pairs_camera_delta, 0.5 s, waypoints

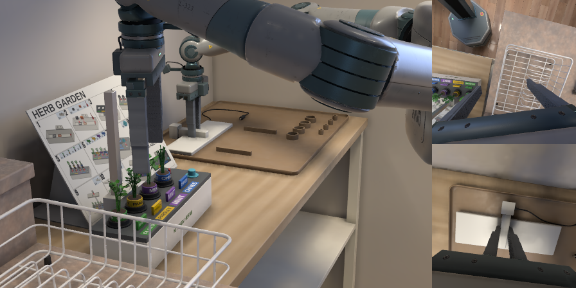R -67 -37 2123, 2 94 33, 42 -31 85, 21. L -106 8 1085, 2 94 33, -7 33 -94, 128. Base. Camera 697, -2 -94 -33

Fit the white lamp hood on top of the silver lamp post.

R: position x=+20 y=-50 z=-59 rotation rx=+0.0 ry=-0.2 rz=-0.1 grip=-9 | L: position x=+0 y=+0 z=+0 | base forward=+0 left=+0 turn_left=+0.0
